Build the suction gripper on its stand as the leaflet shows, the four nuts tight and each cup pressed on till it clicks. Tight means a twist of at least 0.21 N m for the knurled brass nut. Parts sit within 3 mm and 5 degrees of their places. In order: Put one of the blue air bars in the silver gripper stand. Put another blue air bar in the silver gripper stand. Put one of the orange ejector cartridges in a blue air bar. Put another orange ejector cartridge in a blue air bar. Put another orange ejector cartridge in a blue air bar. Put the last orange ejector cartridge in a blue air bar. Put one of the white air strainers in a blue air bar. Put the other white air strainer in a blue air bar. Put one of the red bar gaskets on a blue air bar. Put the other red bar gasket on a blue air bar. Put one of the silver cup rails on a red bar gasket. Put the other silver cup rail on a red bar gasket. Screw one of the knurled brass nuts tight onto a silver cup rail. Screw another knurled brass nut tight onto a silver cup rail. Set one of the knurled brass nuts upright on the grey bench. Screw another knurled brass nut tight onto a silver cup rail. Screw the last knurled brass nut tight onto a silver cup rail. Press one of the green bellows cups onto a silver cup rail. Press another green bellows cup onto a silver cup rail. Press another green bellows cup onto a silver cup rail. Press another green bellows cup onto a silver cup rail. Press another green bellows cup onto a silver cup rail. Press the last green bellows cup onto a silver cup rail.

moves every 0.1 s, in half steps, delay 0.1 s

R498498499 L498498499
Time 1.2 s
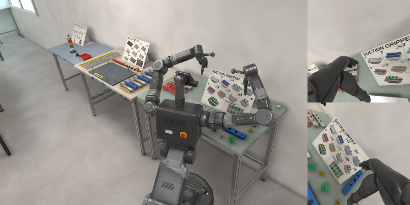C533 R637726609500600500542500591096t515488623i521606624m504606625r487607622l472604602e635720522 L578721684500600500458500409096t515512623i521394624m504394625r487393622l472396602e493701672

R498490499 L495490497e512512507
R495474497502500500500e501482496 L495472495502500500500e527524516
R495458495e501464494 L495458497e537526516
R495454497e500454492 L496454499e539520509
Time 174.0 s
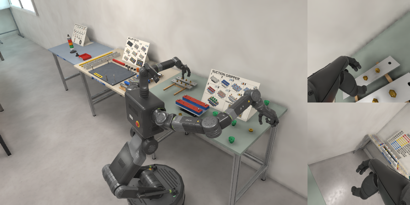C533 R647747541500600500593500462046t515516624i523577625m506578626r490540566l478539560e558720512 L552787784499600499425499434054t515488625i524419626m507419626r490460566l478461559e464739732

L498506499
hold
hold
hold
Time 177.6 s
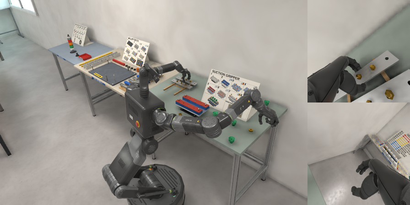C533 R648747541500600500593500462046t515516624i523577625m506578626r490540566l478539560e558720512 L553793783499600500425499434040t515482624i523427625m506427626r490459557l479460552e464744732

L490408449r499499499l500499499e467454510
L487426421e457462510
L486452400
L484474391
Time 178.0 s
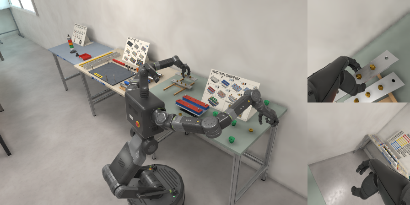C533 R647747541500600500593500462046t515516624i523577625m506578626r490540566l478539560e558721512 L551778771500600500425500434040t515482624i523427625m506427626r490458556l478458551e457735734

L485482386
L485486386
L485484384t500486497i500506499r500499499e488486501
L483486387e496482499
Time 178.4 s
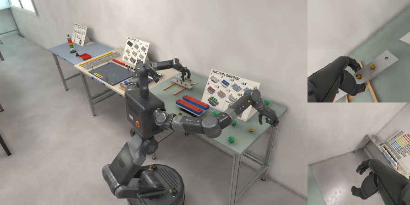C533 R647747541500600500593500462046t515516624i523577625m506578626r490540566l478539560e558720512 L548775748500600500425500434040t515482624i523427625m506427626r490458556l478458551e451733736

L485484386
L489486383500500500500
L493484384
L500484387
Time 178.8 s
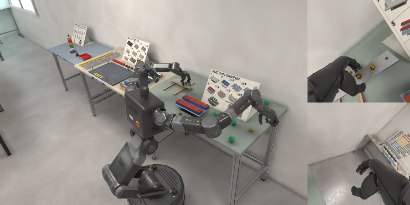C533 R647747541500600500593500462046t515516624i523577625m506578626r490540566l478539560e558720512 L546772725500600501425501434039t514482624i524427625m506427626r490457556l478458551e451730735

L510482387498500500500e559478482
L520480386e572474475
L527480391e580474466
L534480393e587480459
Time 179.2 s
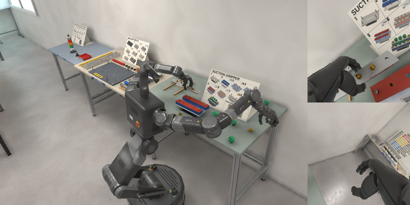C533 R647747541500600500593500462046t515516624i523577625m506578626r490540566l478539560e558721512 L549769701500600501425501434039t514482624i524427625m506427626r490457556l478458551e462726732

L537480397e587476450
L536488401498500500500
L533496408
L522516437
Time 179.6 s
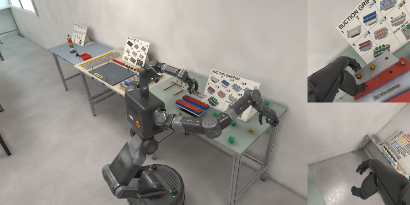C533 R648747541500600500593500462046t515516624i523577625m506578626r490540566l478539560e558720512 L557767680500600500425500434039t514482624i524427625m506427626r490457556l478458551e480722722

L510530465
L502528489
L498518499
L496508501
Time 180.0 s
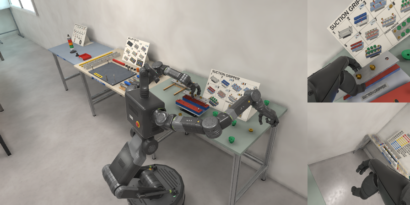C533 R647747541500600500593500462046t515516624i523577625m506578626r490540566l478539560e558720512 L559773673500600500425500434039t514482624i524427625m506427626r490457556l478458551e488724717

L498502500
L498500500
hold
hold
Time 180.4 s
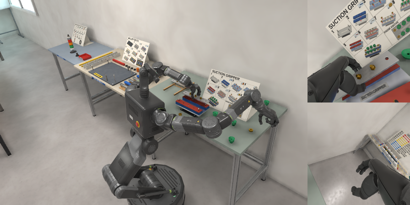C533 R648747541500600500593500463046t515516624i523577625m506578626r490540566l478539560e558720512 L559774673500600500425500434039t514482624i524427625m506427626r490457556l478458551e488725717

hold
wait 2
L496496501502500501500
L496498501
hold
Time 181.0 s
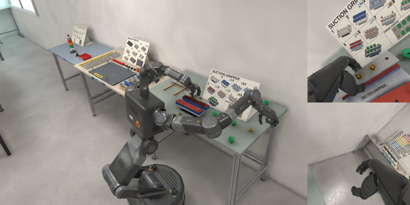C533 R647747541500600500593500462046t515516624i523577625m506578626r490540566l478539560e558720512 L559774673499600501425500434039t514482624i524427625m506427626r490457556l478458551e488725717

L496500501502500500500
L496502501
L496504501
L498504500
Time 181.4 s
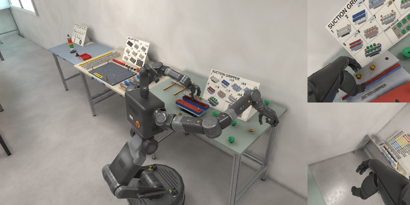C533 R647747541500600500593500462046t515516624i523577625m506578626r490540566l478539560e558720512 L559775673499600502425501434039t514482624i524427625m506427626r490457556l478458551e488725717

L498506500
hold
L496500501
hold
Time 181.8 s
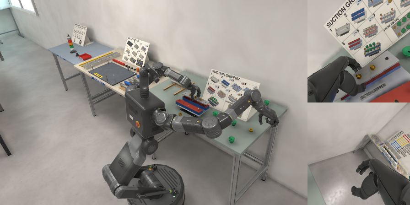C533 R648747541500600500593500462046t515516624i523577625m506578626r490540566l478539560e558720512 L559777673499600502425501434039t514482624i524427625m506427626r490457556l478458551e489726717

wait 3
L498498500
L498502500
L496506501
L496508501e500500500
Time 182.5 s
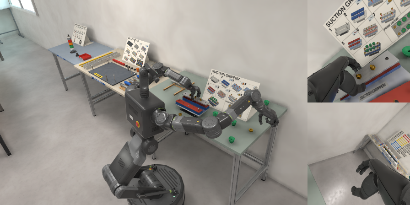C533 R647747541500600500593500462046t515516624i523577625m506578626r490540566l478539560e558720512 L559778673499600502425501434039t514482624i524427625m506427626r490457556l478458551e489727717

L496508501
L498506500
L498508499
L498508500
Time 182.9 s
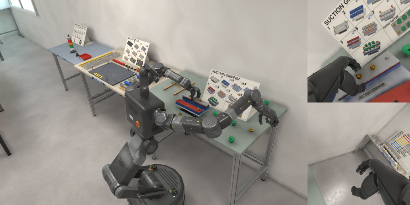C533 R647747541500600500593500462046t515516624i523577625m506578626r490540566l478539560e558720512 L559780673499600502425501434039t514482624i524427625m506427626r490457556l478458551e489727717

L496506501
L496504501
L496504501498500500500t500487498
hold
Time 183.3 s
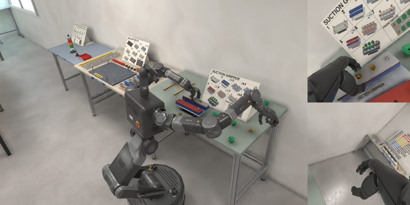C533 R647747541500600500593500462046t515516624i523577625m506578626r490540566l478539560e558720512 L559781673500600502425501434039t514481624i524427625m506427625r490457556l478458551e489728717

hold
L496500501500500498500
L496496501497500497500
L496492501497500495500
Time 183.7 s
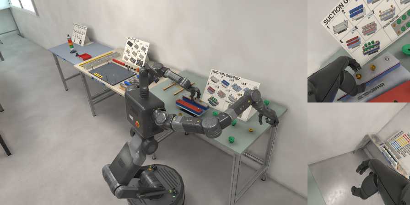C533 R648747541500600500593500462046t515516624i523577625m506578626r490540566l478539560e558720512 L559781673500600501425501434039t514482624i524427625m506427625r490457556l478458551e489728717

L496490501497500495500
hold
L496494501
L496496499500498500500
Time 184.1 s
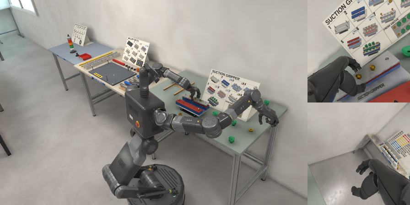C533 R647747541500600500593500462046t515516624i523577625m506578626r490540566l478539560e558720512 L559780673503600499425501434040t514482624i524427625m506427626r490457556l478458551e487729718

L496498499
L496498499500498500500
L498498500500500500500
L498498500500502500500
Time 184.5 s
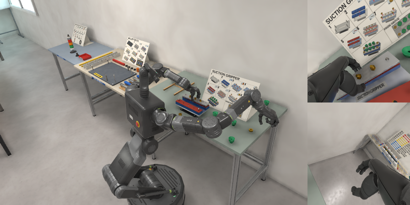C533 R648747541500600500593500462046t515516624i523577625m506578626r490540566l478539560e558720512 L559780673503600499426501433039t514481624i524427625m506427626r490457556l478458551e487729718

L499498502500504500500
L499496504500504500500
hold
L499498502
